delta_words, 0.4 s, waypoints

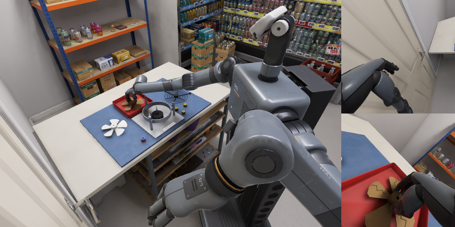R -329 898 1203, -1 100 0, -85 -1 52, 32, tips 17 23 123, 26 72 125, 6 71 125, -14 42 56. L 7 421 187, 0 100 0, 99 0 13, 96, tips 17 13 122, 29 -106 123, 6 -107 125, -18 -107 121. Base. Camera 946, -3 65 76, 100 5 0

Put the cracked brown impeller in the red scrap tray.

R right 0 ccw 1 open 3t500499500i500501500m500501500r500500501 L right 0 B500500500
